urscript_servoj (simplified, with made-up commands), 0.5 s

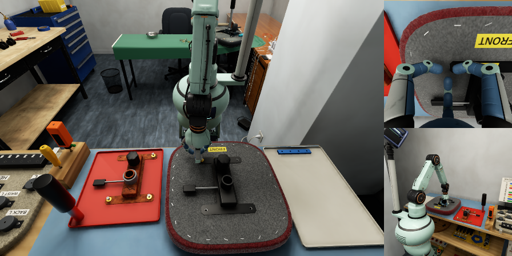R joints 6 29 122 1 23 -68, 404 -45 98, 1 0 -100, 49 87 0, 22, tips 0 -20 132, 17 9 132, -16 9 132. Torso joints 312. Base. Camera 866 -80 679, -73 2 -68, 2 100 1
servoj([0.1087, 0.5090, 2.1312, 0.0217, 0.4074, -1.1909])
rq_move(216)
set_thumb([0.000, -0.020, 0.132])
set_index([0.017, 0.009, 0.132])
set_middle([-0.016, 0.009, 0.132])
set_torso([0.312])
set_base([0.000, 0.000, 0.0000])

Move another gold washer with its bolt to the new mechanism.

servoj([0.4013, 0.5280, 2.1708, 0.1017, 0.3575, -1.6694])
rq_move(215)
set_thumb([0.000, -0.019, 0.132])
set_middle([-0.016, 0.009, 0.133])
